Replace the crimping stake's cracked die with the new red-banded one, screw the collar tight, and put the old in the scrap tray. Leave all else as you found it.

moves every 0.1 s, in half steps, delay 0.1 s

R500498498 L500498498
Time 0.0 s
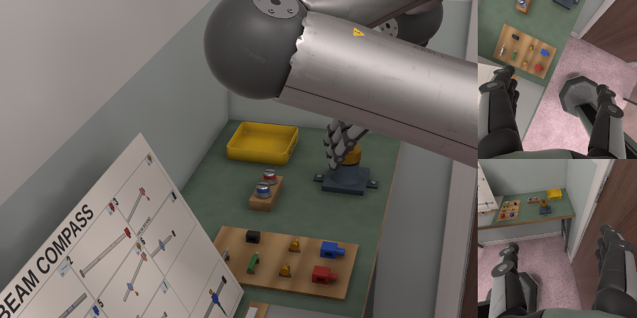C529 R664623554420550533537498593126t500425645i523574647m500574647r477574647e759635493 L548631495499594535600498507126t500576645i523426647m500426647r477426647e504563413

B505502500
B516505500
B530510500
B541513500
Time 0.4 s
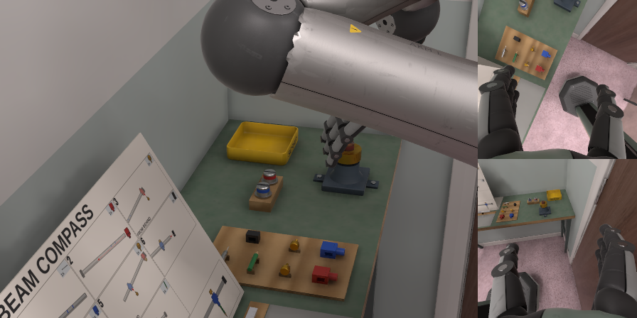C529 R662622556420550533537498593126t500425645i523574647m500574647r477574647e758635495 L546630497499593536600499507126t500576645i523426647m500426647r477426647e502563415

B543514500
B538513500
B526509500
B511504500
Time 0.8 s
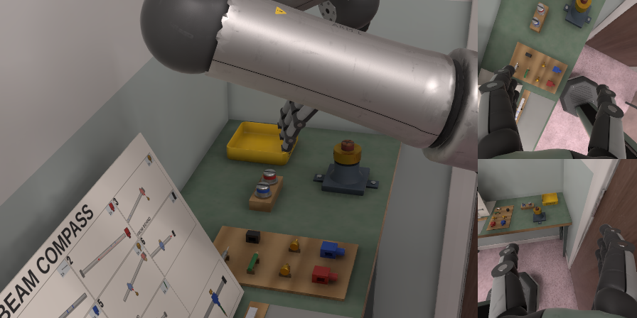C529 R647623572420551533537498593126t500425645i523574647m500574647r477574647e745635508 L532632513500594535600498507126t500576645i523426647m500426647r477426647e489563429

hold
hold
hold
hold
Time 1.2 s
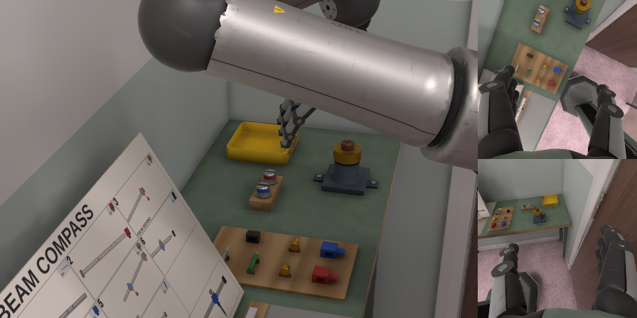C529 R649622570420550533537498593126t500425645i523574647m500574647r477574647e743636510 L533630511499593536600499507126t500576645i523426647m500426647r477426647e487563430

hold
hold
hold
hold
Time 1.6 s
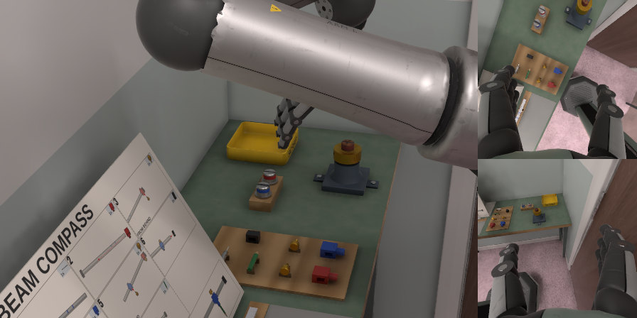C529 R648623572420550533537498593126t500425645i523574647m500574647r477574647e743635510 L532631513499594535600498507126t500576645i523426647m500426647r477426647e487563431

hold
L504508513498500500500t500498500i500502500m500502500r500502500e505486517
L507516531494502501500t500495500i500505500m500505500r500505500e512474542
L514526553492504501500t500492500i500508500m500508500r500508500e521474574
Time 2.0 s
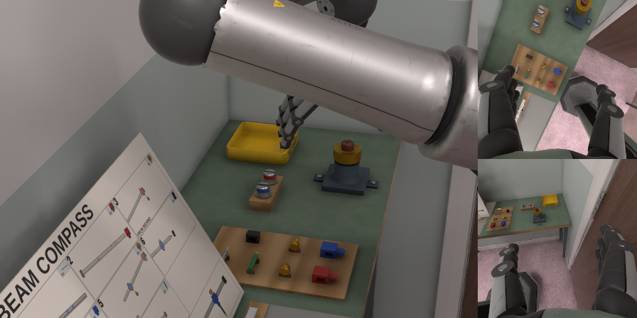C529 R648623571420550533537498593126t500425645i523574647m500574647r477574647e743635510 L532632514499594534600498507126t500575645i523427647m500427647r477427647e488561432

L520536570490504502500t500490500i500510500m500510500r500510500e526478595
L524544581488504502500t500490500i500511500m500511500r500511500
L525546587486506502500t500491500i500511500m500511500r500511500
L525546589486506500500t500493500i500511500m500511500r500511500
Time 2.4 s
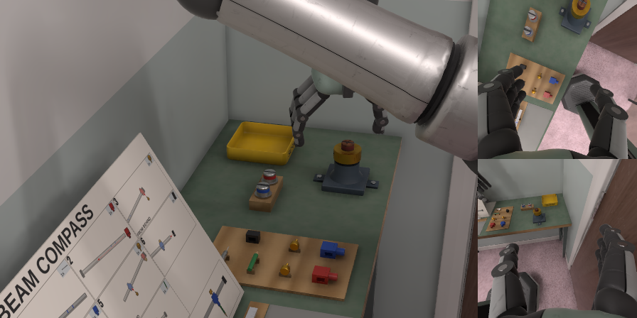C529 R648623572420550533537498593126t500425645i523574647m500574647r477574647e743635510 L537641530499597525600500503106t500564645i523440647m500440647r477440647e493557451

L525546589488506500500t500494500i500511500m500511500r500511500
L523544588488504502500t500494500i500504500m500504500r500504500
L525544589488504502500t500493500i500504500m500504500r500504500
L524546591488506500500t500494500i500499500m500499500r500499500
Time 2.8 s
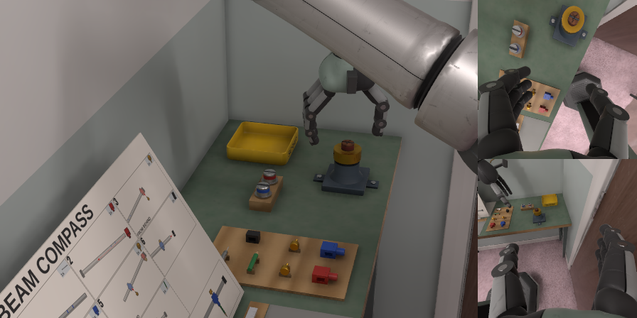C529 R648623572420550533537498593126t500425645i523574647m500574647r477574647e743635510 L542651550500599514600501499089t500557646i523450647m500450647r477450647e505559475

L523546588488506500500t500497500i500505500m500505500r500505500
L521542584488504500500t500501499i500501500m500501500r500501500
L520538578490504500500t500499499i500502500m500502500r500502500
L515528561494504501500t500498500
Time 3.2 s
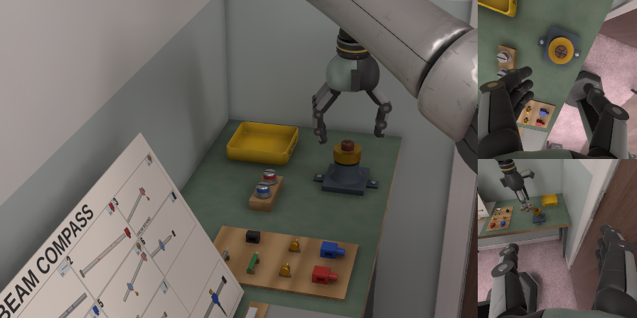C529 R648623572420550533537498593126t500425645i523574647m500574647r477574647e743635510 L548662569500600503600500495084t500554645i523452647m500452647r477452647e523566496

L508516538496502501500t500487500i500506500m500506500r500506500
L502506516t500498500i500500499m500500499r500500499
L499500504t500496500i500501500m500501500r500501500
Lt500502500i500497500m500497500r500497500
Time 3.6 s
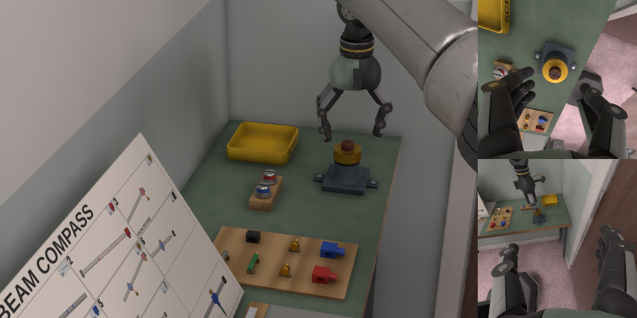C529 R648623572420550533537498593126t500425645i523574647m500574647r477574647e743635510 L550665576500600499600500494076t500548645i523454647m500454647r477454647e538572505

hold
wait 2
L499498496
L497496493
hold
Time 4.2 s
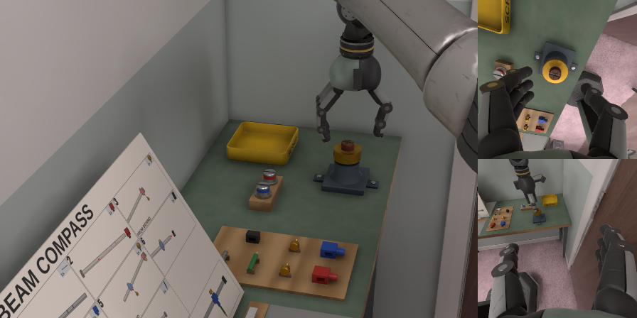C529 R648623572420550533537498593126t500425645i523574647m500574647r477574647e743635510 L549665576500600500600500494079t500549645i523452647m500452647r477452647e537572505

hold
hold
L499510504500514500500t500498500i500502500m500502500r500502500
L499524508500524500500t500495500i500505500m500505500r500505500
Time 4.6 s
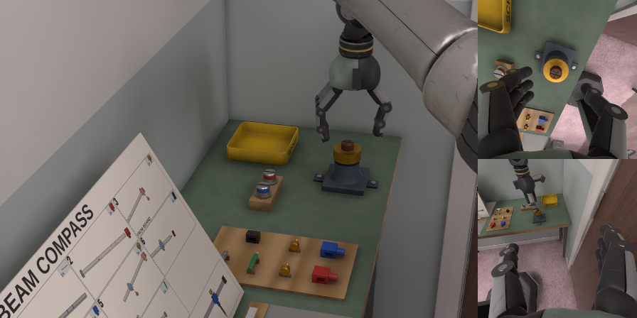C529 R648623572420550533537498593126t500425645i523574647m500574647r477574647e743635510 L549665576500600500600500494079t500549645i523452647m500452647r477452647e537572505

L499540508500522500500
L497548504500516500500t500495500i500506500m500506500r500506500
L498544500t500493500i500507500m500507500r500507500
L498532498502502500500t500492500i500510500m500510500r500510500
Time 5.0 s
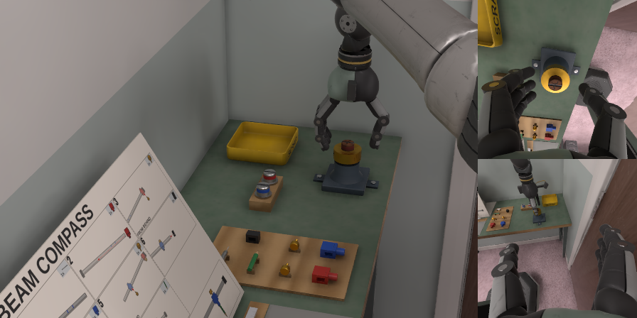C529 R648623572420550533537498593126t500425645i523574647m500574647r477574647e743635510 L549673578500600499598500479070t500545645i523457647m500457647r477457647e540576507

L499514496t500490500i500511500m500511500r500511500
L499502496t500489500i500512500m500512500r500512500
Lt500488500i500512500m500500499r500512500
Lt500488500i500511500m500499500r500511500
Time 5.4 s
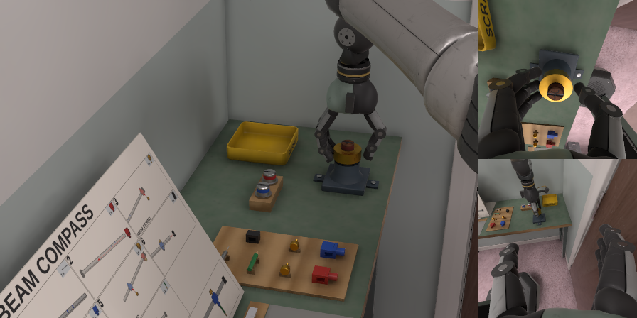C529 R648623572420550533537498593126t500425645i523574647m500574647r477574647e743635510 L549678578500600500597500478052t500536645i523468647m500466647r477468647e540579507

Lt500499500i500505500r500505500
Lt500497499i500501500m500502500r500501500
Lt500488496i500506498m500508499r500505498
Lt500477492i500512496m500513497r500510496
Lt500471489i500515495m500516497r500514495
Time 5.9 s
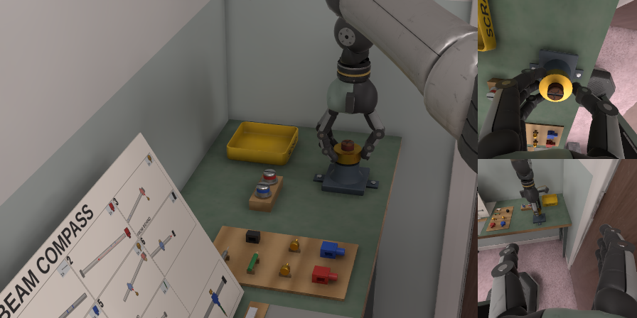C529 R648623572420550533537498593126t500425645i523574647m500574647r477574647e743635510 L549678578500600500597500478047t500530645i523475647m500465647r477476647e540579507

hold
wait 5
L499496496500488500500
L498496498500474500500
L498496498500458498500
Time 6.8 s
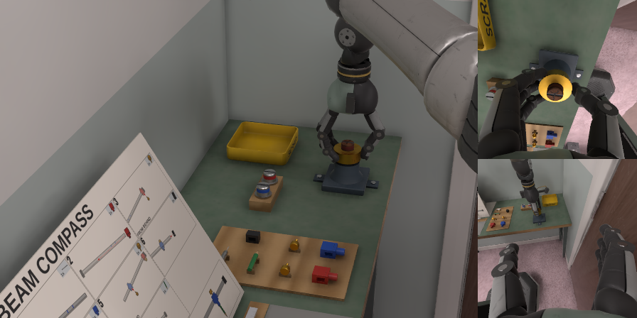C529 R648623572420550533537498593126t500425645i523574647m500574647r477574647e743635510 L549678578499600500598501481045t500529645i523475647m500466647r477476646e540579508

L498496498502442500500
L498496500502416500500
L498494500502394500500
L498494500500384500500
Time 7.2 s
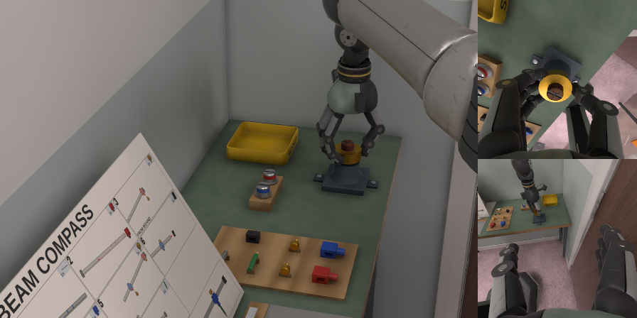C529 R648623572420550533537498593126t500425645i523574647m500574647r477574647e743635510 L549678578500600500597500524045t500529645i523475646m500466647r477476646e539582508

L498494500500382500500e511514506
L498494498502382500500e506504503
L496494497502384500500e504500503
L497496495502384500500
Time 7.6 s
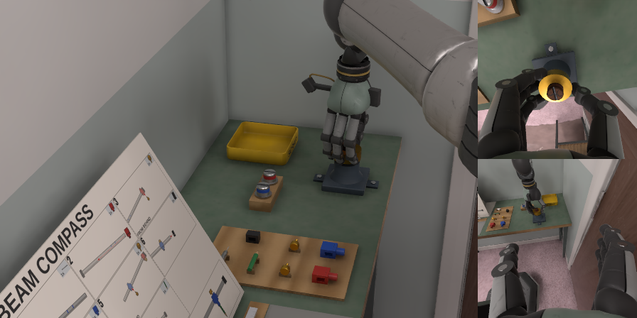C529 R648623572420550533537498593126t500425645i523574647m500574647r477574647e743636511 L549678579500600500544501590045t500529645i523475647m500466647r477476646e540585508

L497494495502382500500e504504501
L497494495502384500500e506496501
L499494494502384500500
L499494494502386500500e500506502
